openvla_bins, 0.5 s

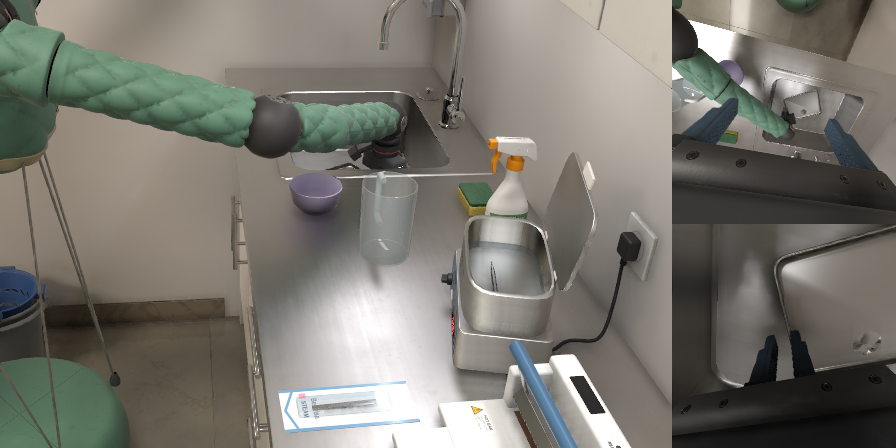R 112 -68 2127, -5 86 51, -61 -43 67, 18. L -119 -510 1728, -6 86 51, -16 -51 84, 110. Camera 1797, 5 -86 -51

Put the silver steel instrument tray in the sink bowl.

118 57 84 128 128 127 129 127 128 127 128 128 128 255
